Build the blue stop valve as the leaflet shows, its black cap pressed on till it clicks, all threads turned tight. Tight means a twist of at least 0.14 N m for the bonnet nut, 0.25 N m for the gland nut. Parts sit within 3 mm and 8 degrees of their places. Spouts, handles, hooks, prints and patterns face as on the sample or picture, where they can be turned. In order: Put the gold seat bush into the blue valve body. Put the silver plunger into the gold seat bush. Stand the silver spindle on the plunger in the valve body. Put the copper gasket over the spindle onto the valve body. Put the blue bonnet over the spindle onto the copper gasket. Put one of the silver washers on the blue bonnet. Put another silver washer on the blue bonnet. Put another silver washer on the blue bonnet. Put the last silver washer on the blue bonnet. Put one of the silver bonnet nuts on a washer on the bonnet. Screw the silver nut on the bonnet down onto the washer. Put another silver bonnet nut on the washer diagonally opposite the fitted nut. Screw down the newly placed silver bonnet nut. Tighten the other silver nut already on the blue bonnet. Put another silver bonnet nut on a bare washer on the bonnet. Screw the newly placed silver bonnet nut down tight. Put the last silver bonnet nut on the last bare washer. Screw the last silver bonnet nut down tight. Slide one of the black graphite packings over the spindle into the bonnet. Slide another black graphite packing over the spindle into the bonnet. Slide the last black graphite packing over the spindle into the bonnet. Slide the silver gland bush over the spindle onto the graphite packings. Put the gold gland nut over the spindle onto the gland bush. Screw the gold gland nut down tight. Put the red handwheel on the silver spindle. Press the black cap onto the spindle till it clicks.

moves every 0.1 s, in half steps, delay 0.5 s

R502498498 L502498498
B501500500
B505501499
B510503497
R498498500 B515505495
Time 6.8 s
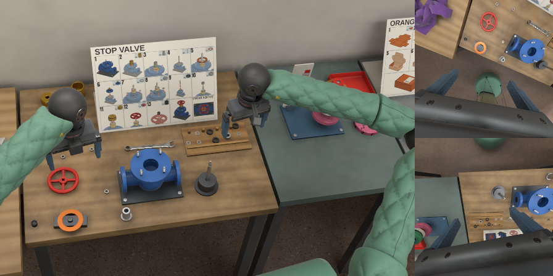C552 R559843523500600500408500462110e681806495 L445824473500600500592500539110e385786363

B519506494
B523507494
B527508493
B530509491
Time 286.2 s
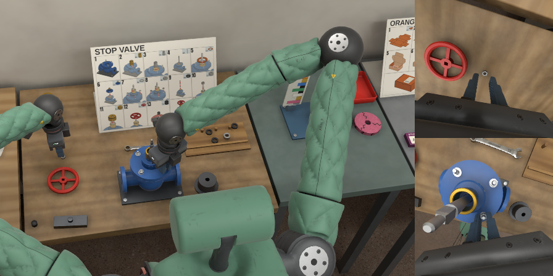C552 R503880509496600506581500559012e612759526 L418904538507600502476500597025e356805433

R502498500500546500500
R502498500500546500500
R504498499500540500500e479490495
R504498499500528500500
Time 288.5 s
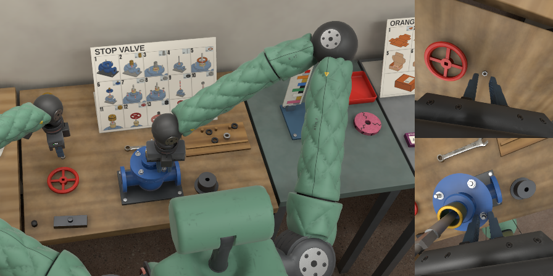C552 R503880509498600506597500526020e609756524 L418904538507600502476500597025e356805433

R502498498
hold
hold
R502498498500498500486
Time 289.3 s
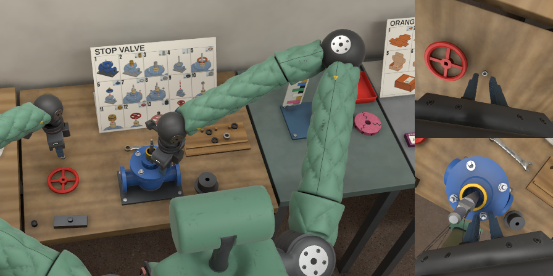C552 R504880509494600504554500584020e616765529 L418904538507600502476500597025e356806433

R502498498500542500500
R502500498500542500500
R504500499500540500500e481490496
R504500499500540500500
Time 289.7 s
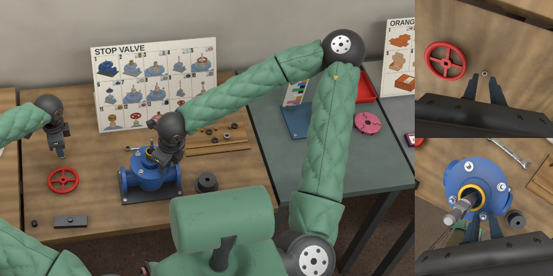C552 R504880510494600505563500578020e615764528 L419904538507600501476500597025e356805433

R502500500500542500500
R502498500500542500500
R504498499500544500500
R504498499500546500500e477488495
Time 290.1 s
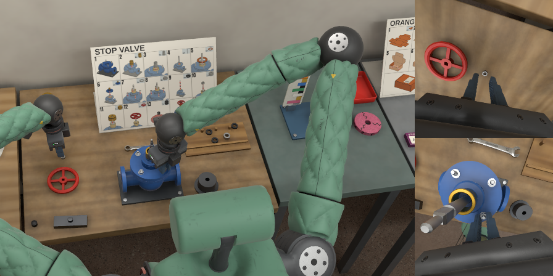C552 R503880509496600506583500556012e612760526 L418904538507600502476500597025e356805433

R504498499500546500500
R504498499500544500500
R504498499500542500500
R504498499500528500500
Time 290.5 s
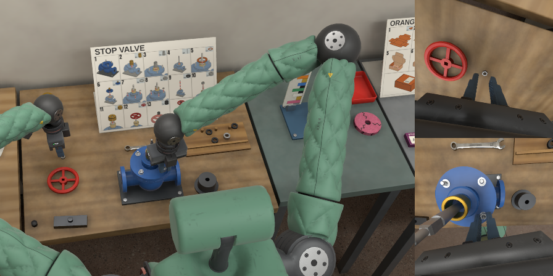C552 R503880509498600507595500531013e610757525 L418904538507600501476500597025e356805433

hold
R504498499500504500500
hold
hold
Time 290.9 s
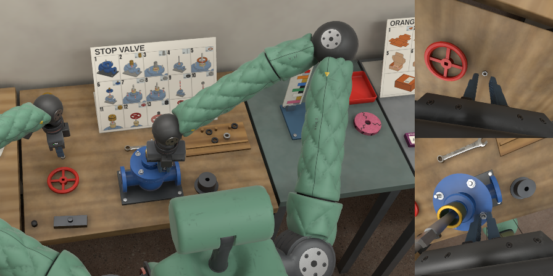C552 R503880509499600507600500502013e606753523 L418904538507600502476500597025e356805433

R502498498500500500500
hold
hold
hold
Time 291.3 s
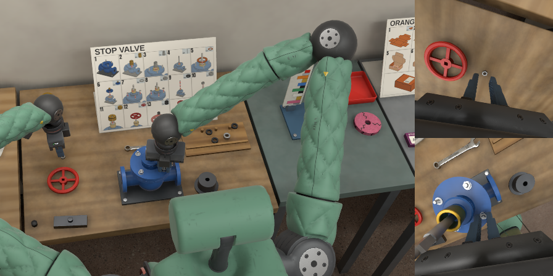C552 R503880509500600507600500497013e606753522 L419904538507600502476500597025e356805433

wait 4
R502498498500500500510
R502498498500500500507
hold
hold
hold
R504498499500478500500
R506498501500444500500
R506498501500414500500e532546528
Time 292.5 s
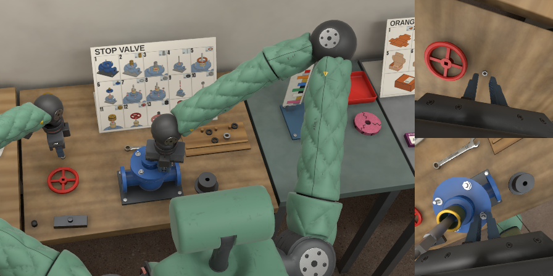C552 R503880509500600507600500497020e605753522 L419904538507600502476500597025e356805433

R506498501500398502500
R504498499500396502500e530552526
R502498500500406500500
R502496498502432500500
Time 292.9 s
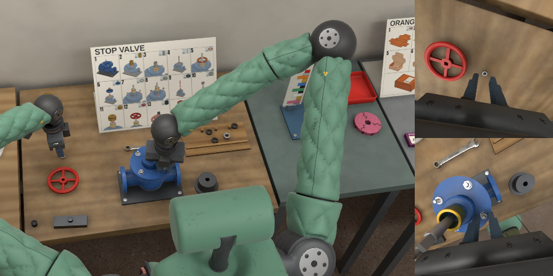C552 R503880509499600507600500508020e608755524 L418904538507600502476500597025e356805433

R502498498500468500500
R502498498
hold
R502498498500502500486
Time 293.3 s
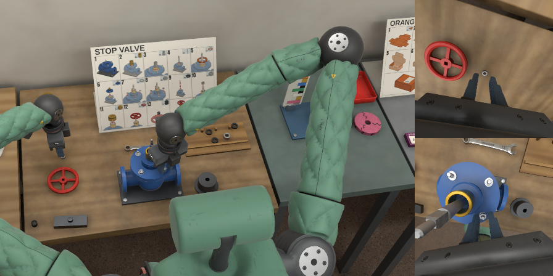C552 R504880509495600505571501570020e615764528 L419904538507600501476500597025e356805433

R502498498500500500500
hold
R504496499500508502500
R502496498500524502500
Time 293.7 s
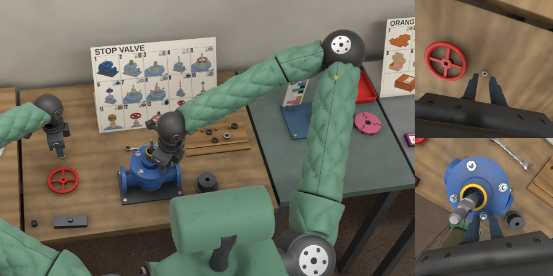C552 R504880509494600503554500584020e616766529 L418904538507600502476500597025e356805433

R502496498500538500500e483488496
R502496498500542500500
R502496498500544500500
R502496498500542500500
R502496500500542500500
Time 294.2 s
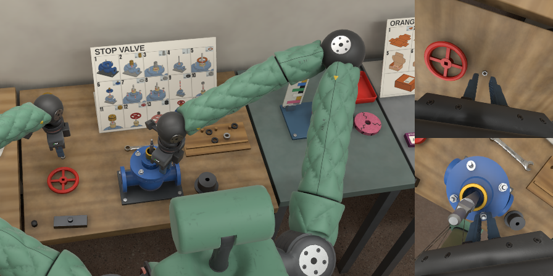C552 R504880509494600504557500582013e616765529 L418904538507600502476500597025e356805433

R502496500500542500500e482490498
R502496500500542500500
R504496498500542500500
R504496498500546500500
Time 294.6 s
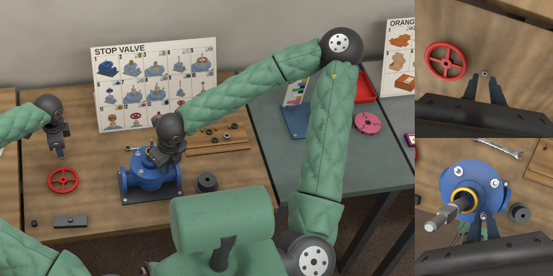C552 R503880509496600506579500561012e613761527 L418904538507600502476500597025e356806433

R504496498500546500500e479488495
R502498500500546500500
R502498500500544500500
R504498499500532500500
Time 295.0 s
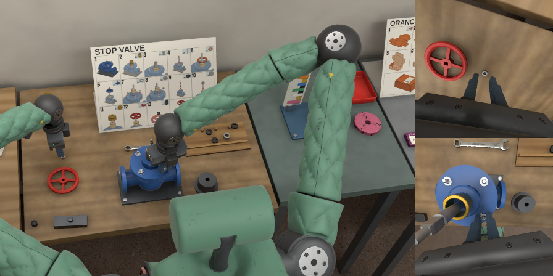C552 R503880509497600506593500537012e610758526 L418904538507600502476500597025e356805433

R504498499500518500500
hold
hold
R504498499500500500510 L504508499
